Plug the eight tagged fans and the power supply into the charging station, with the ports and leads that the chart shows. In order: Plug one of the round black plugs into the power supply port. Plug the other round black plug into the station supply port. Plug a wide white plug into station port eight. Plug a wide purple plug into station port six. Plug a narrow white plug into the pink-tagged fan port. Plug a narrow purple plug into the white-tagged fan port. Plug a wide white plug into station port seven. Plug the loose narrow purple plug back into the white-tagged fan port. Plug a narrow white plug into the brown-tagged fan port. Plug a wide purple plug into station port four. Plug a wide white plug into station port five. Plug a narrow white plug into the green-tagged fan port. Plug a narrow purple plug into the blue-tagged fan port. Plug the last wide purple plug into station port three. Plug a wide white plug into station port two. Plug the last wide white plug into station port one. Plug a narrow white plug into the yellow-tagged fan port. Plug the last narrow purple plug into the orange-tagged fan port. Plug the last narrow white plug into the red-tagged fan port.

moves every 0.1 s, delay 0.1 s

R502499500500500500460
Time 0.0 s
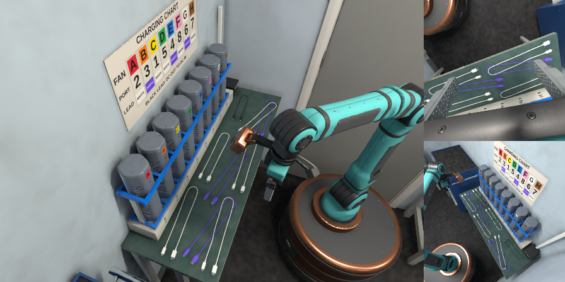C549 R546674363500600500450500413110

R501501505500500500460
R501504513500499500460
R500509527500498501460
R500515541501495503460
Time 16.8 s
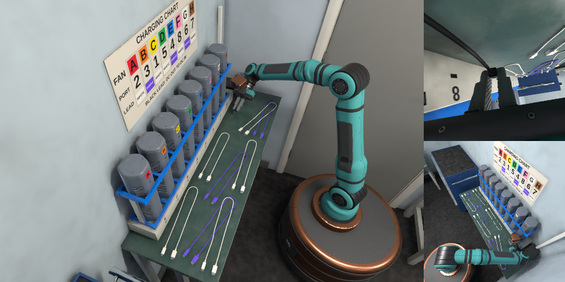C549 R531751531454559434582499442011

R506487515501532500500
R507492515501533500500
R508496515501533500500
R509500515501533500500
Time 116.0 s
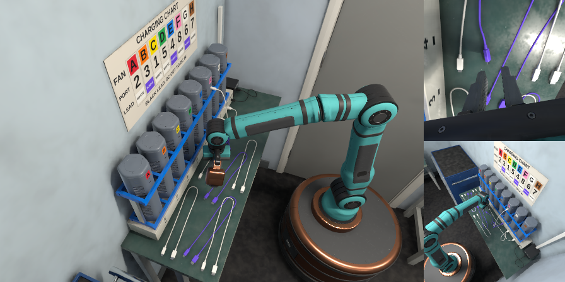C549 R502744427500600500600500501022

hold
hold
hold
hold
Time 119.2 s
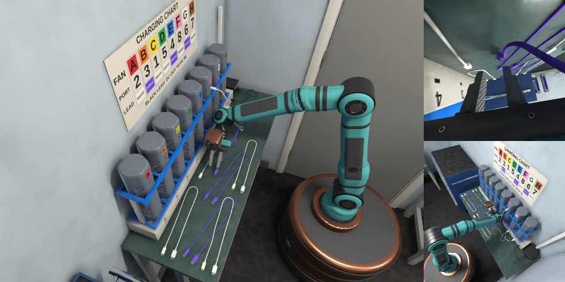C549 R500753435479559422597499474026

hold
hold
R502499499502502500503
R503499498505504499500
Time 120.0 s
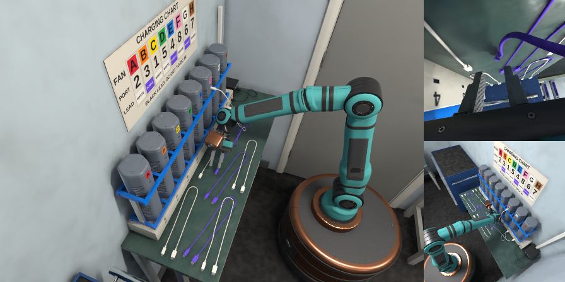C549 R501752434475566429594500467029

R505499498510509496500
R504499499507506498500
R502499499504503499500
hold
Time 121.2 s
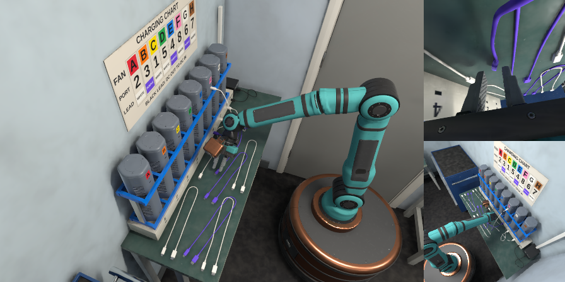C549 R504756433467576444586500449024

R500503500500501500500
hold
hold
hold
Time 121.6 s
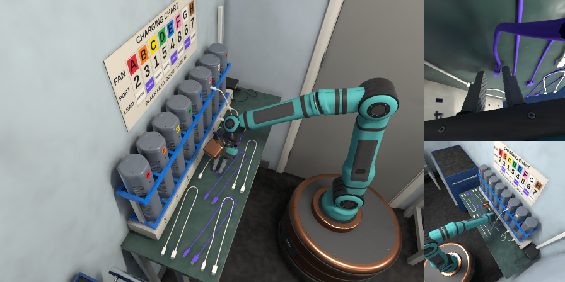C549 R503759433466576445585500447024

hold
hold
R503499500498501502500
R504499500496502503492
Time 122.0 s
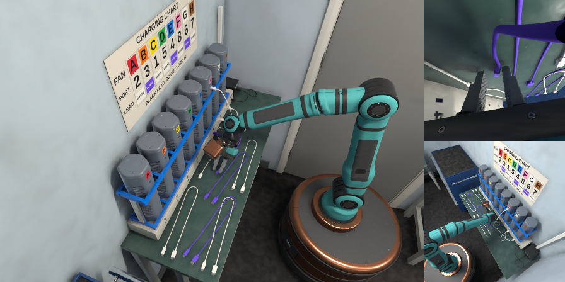C549 R503759433466576445585500447024

R505500500495503504500
R504499500495503504500
R503499499
R502499499498501501500
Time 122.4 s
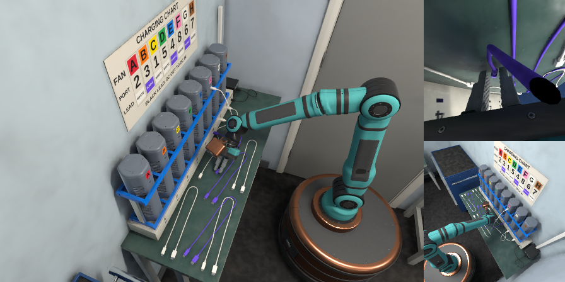C549 R505759433461572442583500445016

hold
R501499500500501500484
hold
hold
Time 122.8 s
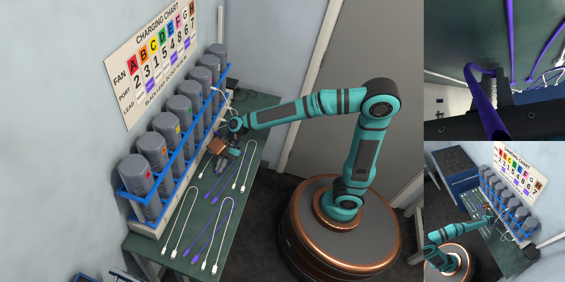C549 R505759433460570441583500444008

hold
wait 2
R503496499501496499500
R505493499503493498500
R507489499506489497500
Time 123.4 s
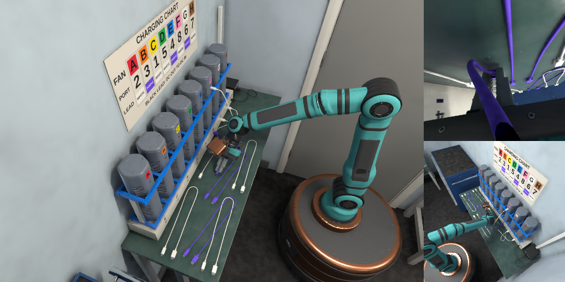C549 R505759433462571441584500445007

R510487498508486496500
R513483498510482495500
R516482498512478494500
R519481499514476495500
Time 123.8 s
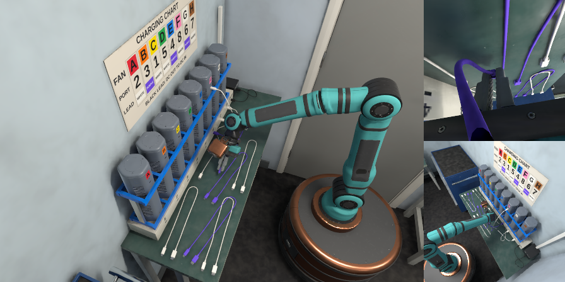C549 R508755432473577443591501459007

R521483499514475496500
R523485499514476497500
R522487500513478498500
R519490500511482498500
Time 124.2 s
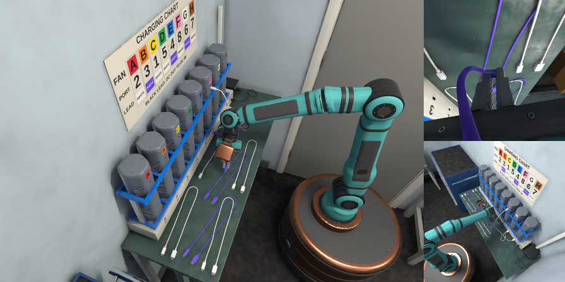C549 R515749432493587452599501487007

R515492500509486499500
R512494501507489500500
R510494500506491500500
R507495500
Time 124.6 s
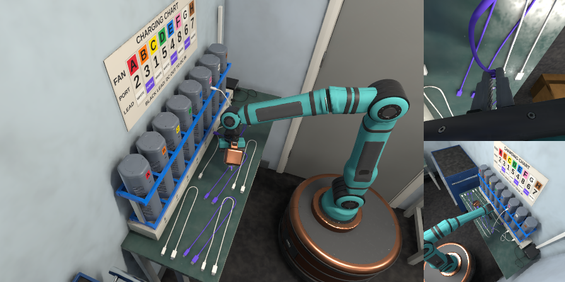C549 R520747432502593462600500506007

R504497500
hold
hold
hold
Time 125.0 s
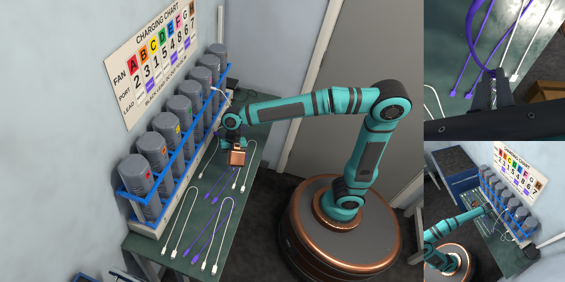C549 R522746432504594466599500511007

hold
R501490500
R502480501500501500500
R504464503501505497500
R508454505502511493500
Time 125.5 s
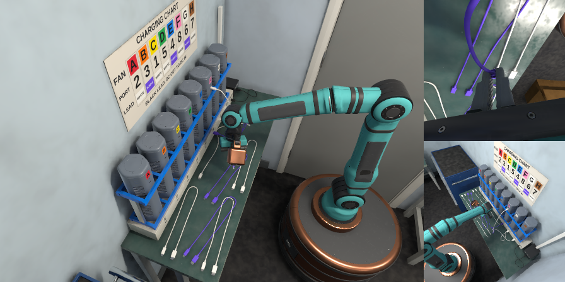C549 R522740432504594466600499509007

R511449508503519489500
R514450511502524486500
R516453514501526484500
R517456516499527483500
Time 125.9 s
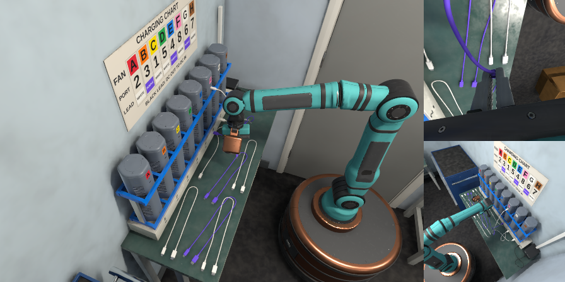C549 R526723435510594466597483483007

R518458519498527483500
R518460521496528484500
R518462523494527484500
R518463525493527485500
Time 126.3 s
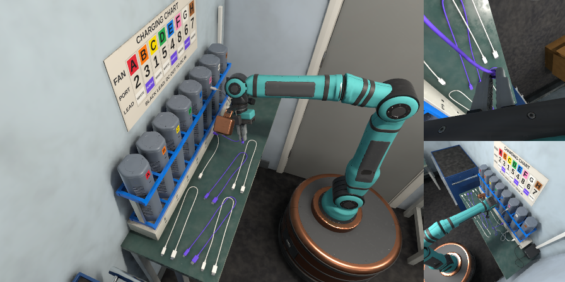C549 R532710441515590459583466456007

R518464527492527486500
R519465527491527487500
R519466528489527488500
R518468530488527489500
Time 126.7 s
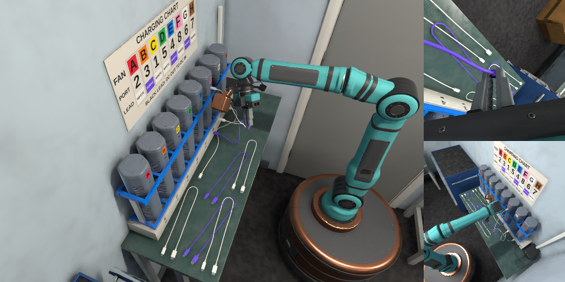C549 R538696452513581443553446435007

R517471532486528490500
R517474534486528491500
R516477535485527493500
R515479537485527494500
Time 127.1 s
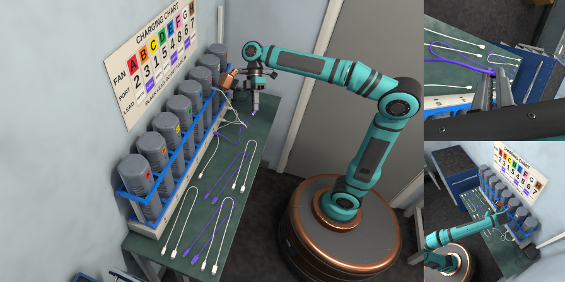C549 R543688462501571429526431432007

R514483539485527496500
R513486541485528497500
R511489541485528499500
R509492542484528501500
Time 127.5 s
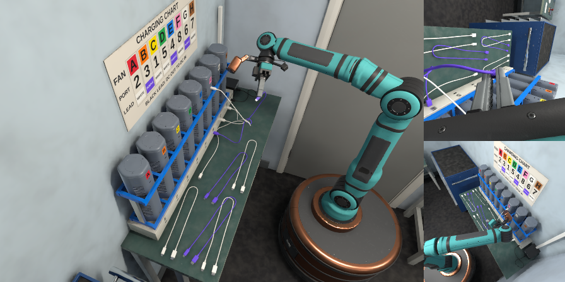C549 R549682479474554420498417444007

R504494540484528503500
R499496538485528504500
R493497534486528505500
R487498531486528506500
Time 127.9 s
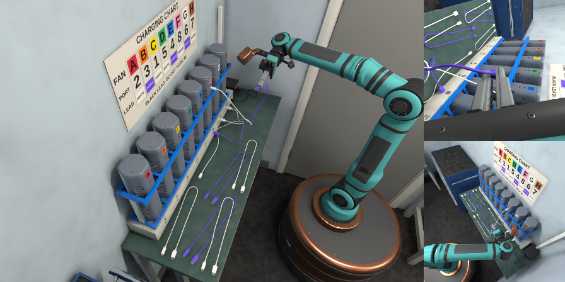C549 R549680493445538425486408464007

R481500527487529507500
R474501523487529509500
R468501520489529510500
R463502518490529511500
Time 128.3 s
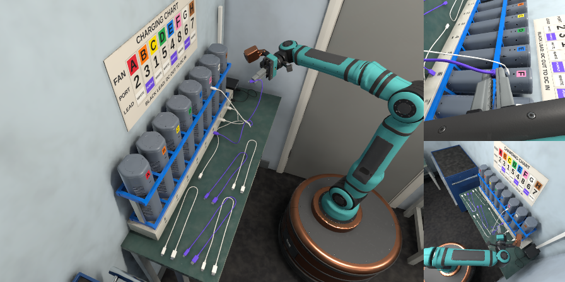C549 R542680501422522441486403483007

R459503518491528511500
R456504518492527511500
R455505518494521509500
R456505516496515506500
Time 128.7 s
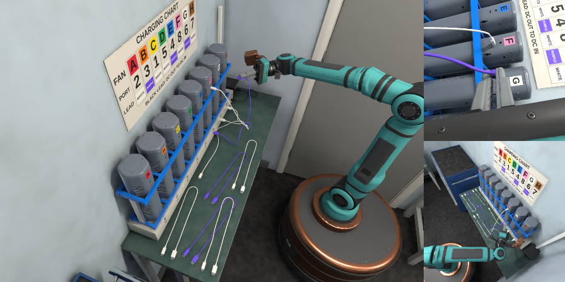C549 R528681509405505468496400497007

R464504513498508504500
R474502508
R486500503
R494499500501500500500
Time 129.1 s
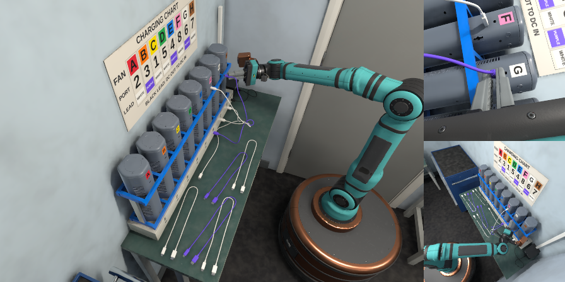C549 R516683514403500478500400501007

hold
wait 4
R501499498
hold
hold
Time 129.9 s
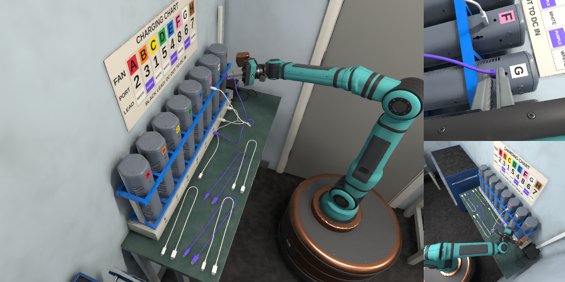C549 R515683514403500477500400500007

hold
R500499499
R498499500
R496499500
R494499501
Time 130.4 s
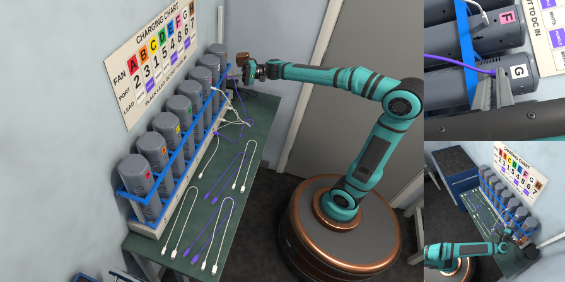C549 R514683514403500477500400500007

R494499501500501500500
R494499502
R495499502
R494499502
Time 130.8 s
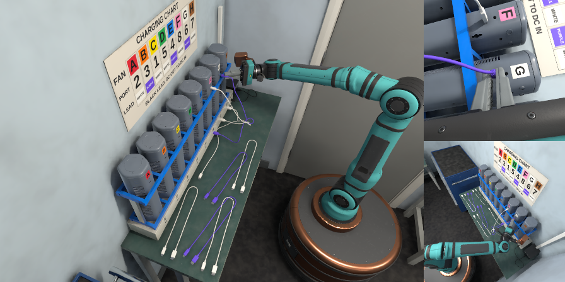C549 R512683515402500478500400500007

R494499501
R494499501
R494500501
R494500502
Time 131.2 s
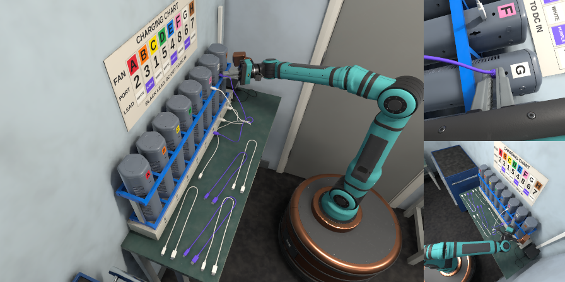C549 R510683515402500478500400500007

R493500502
R492500503
R491500503
R500499499500500500500
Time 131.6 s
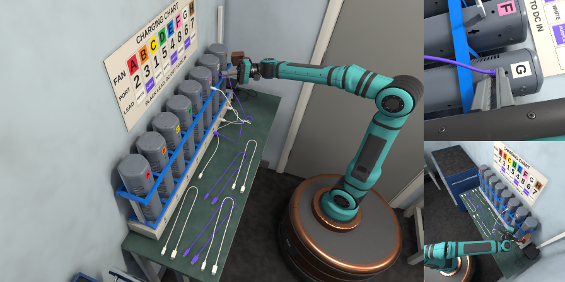C549 R509683516403500477500400500007

R500500499500501500500
hold
R500499499
hold
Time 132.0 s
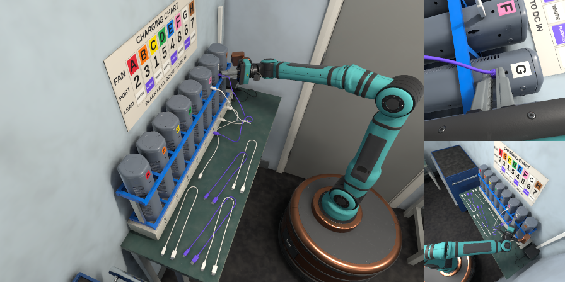C549 R509683516403500478500400500007

hold
R502500498
R503500498
hold
R502499498
R502499498500500499500
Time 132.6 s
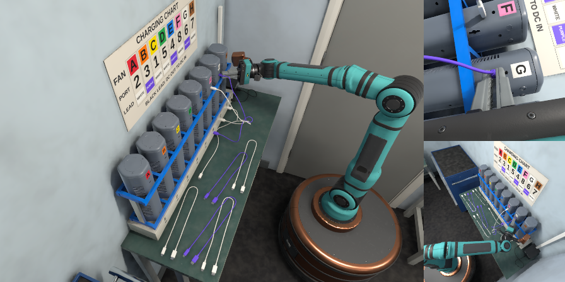C549 R509683516402500478500400500007

hold
hold
hold
R501499499500500500500
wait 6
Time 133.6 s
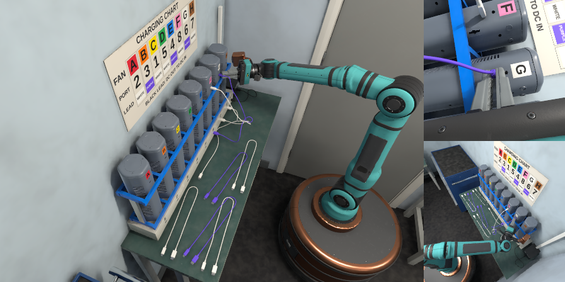C549 R509683516402500478500400500007

hold
R501499499500500500524
hold
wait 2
R502498499
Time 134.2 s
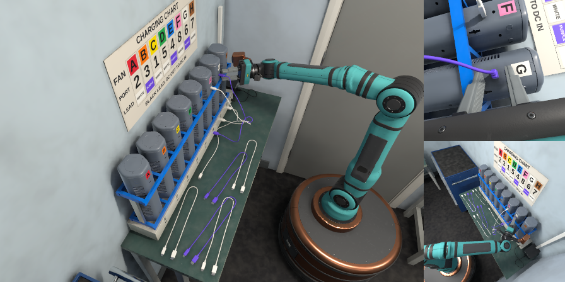C549 R509683516402500478500400500031

R510499501
R521498503500499499500
R535494506501498499500
R544487509503495497500
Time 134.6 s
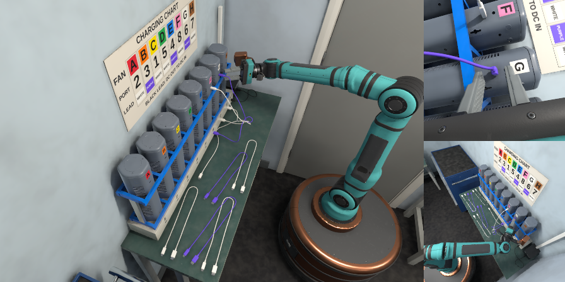C549 R514683516402500478500400500031

R545469509507489494500
R540453506510484490500
R529445497514479487500
R519447486516477487500
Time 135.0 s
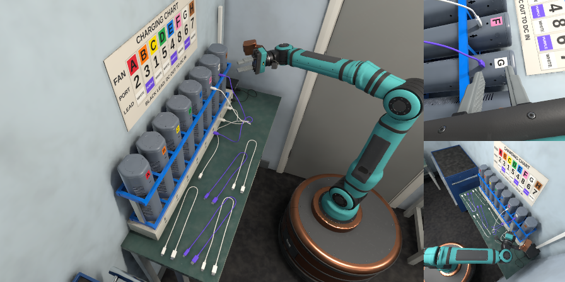C549 R529672519407510465492401491031

R510456469518476488500
R504466454519477490500
R499477439520477491500
R495486431520477493500
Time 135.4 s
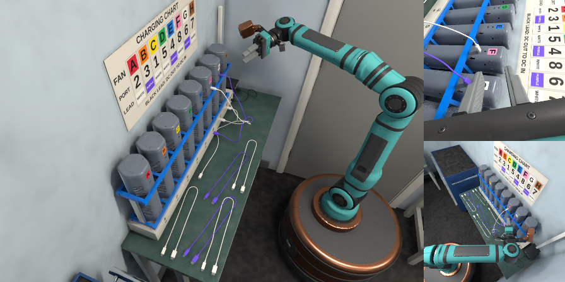C549 R532657508423533446484407466031

R491495426521478495500
R487502424521478497500
R484510425522479498500
R481516427522479500500
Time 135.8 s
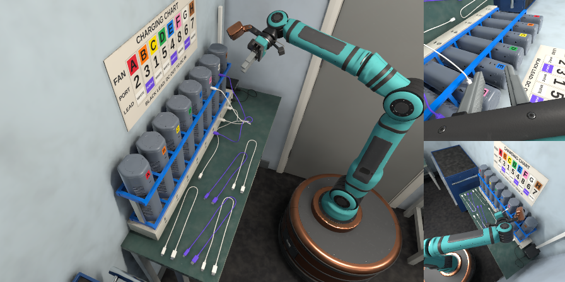C549 R528656483441553439491420440031

R479523430521480502500
R477528432520480504500
R475533436519481506500
R474536439519482508500
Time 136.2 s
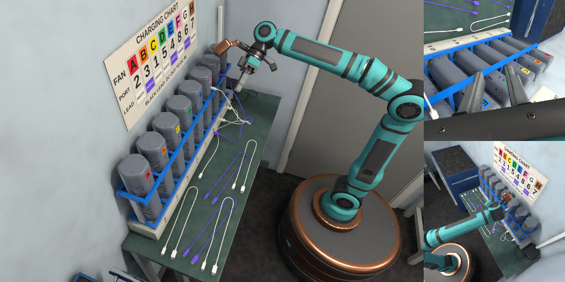C549 R519667456456569442512441420031

R473541442518483509500
R472546446517483511500
R471552453516483513500
R471558461515483515500
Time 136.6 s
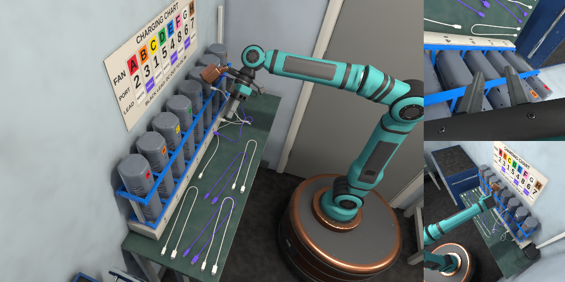C549 R511680439459575448533459415031

R472563471514483516500
R474567481512484517500
R476570493510485518500
R478571502508486518500
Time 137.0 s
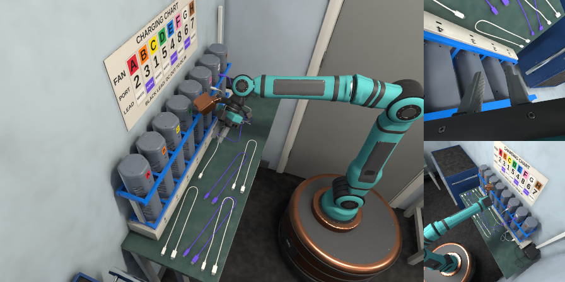C549 R499706429454575452558485420031

R479572509506488517500
R480571510504489515500
R482569508502491513500
R484565505501493511500
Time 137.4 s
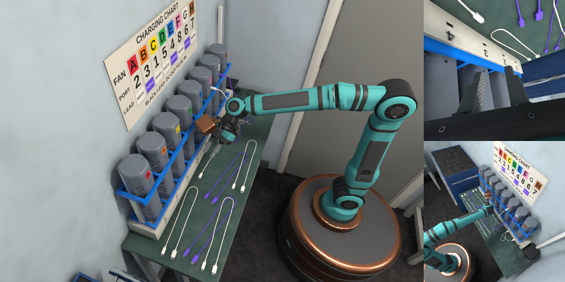C549 R492731432447568449571502429031

R488557500500495507500
R491546496500498504500
R494533493
R496522494
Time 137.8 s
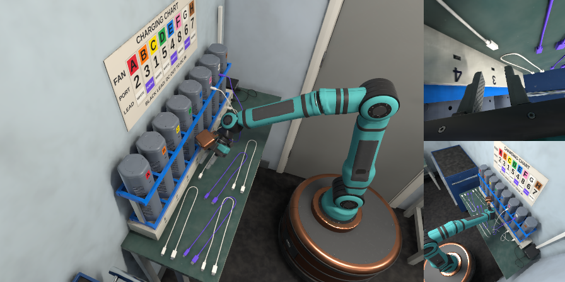C549 R488750431445564447573507432031

R499511497
hold
hold
hold
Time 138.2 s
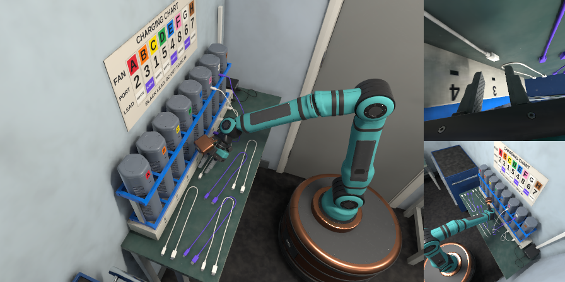C549 R487753430445564447573507432031

hold
hold
R501498501
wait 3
R498505499500499500500
R496511497
R494515495
R494514494
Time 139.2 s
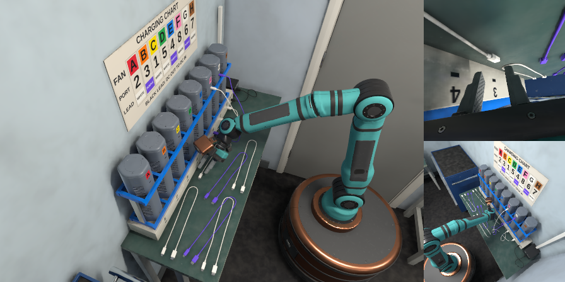C549 R486754430445564447574507433031

R496510495
R497507496
hold
hold
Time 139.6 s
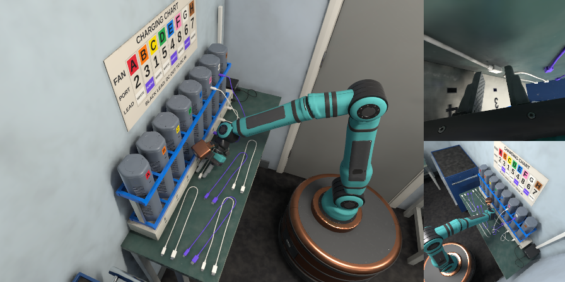C549 R484759428445564447574507433031

hold
R501498500500500500496
hold
hold
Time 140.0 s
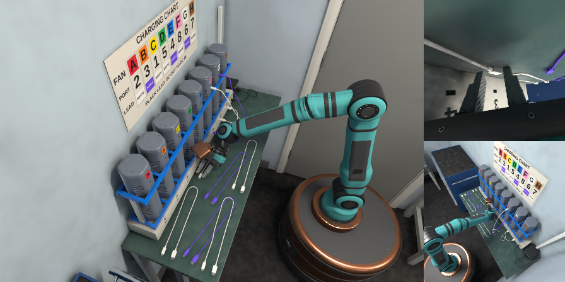C549 R484759428445564447574507433027

hold
R501499500500500501473
hold
hold
hold
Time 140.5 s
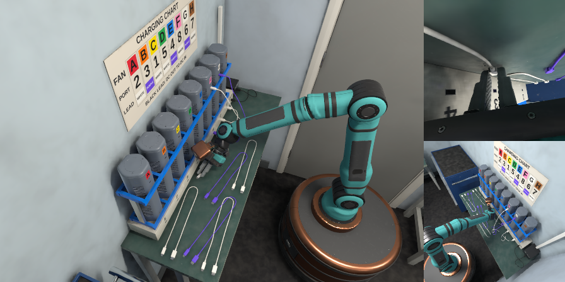C549 R484759428445564447574507433011

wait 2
R506494500
R514488498500502500500
R530485496500504500500
R547486493500507500500
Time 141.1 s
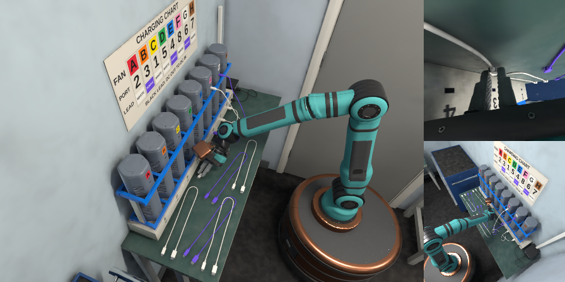C549 R485758428445564447573507432011

R562489496500509499500
R572491500499510499500
R576494508499511499500
R577497515499511499500
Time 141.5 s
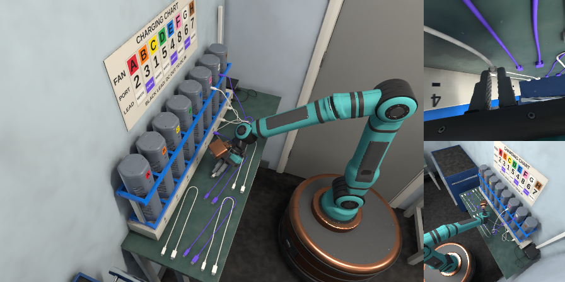C549 R504754426440564452566507425011

R575499523500511499500
R571499532500511499500
R566500542500511499500
R560500551500512499500
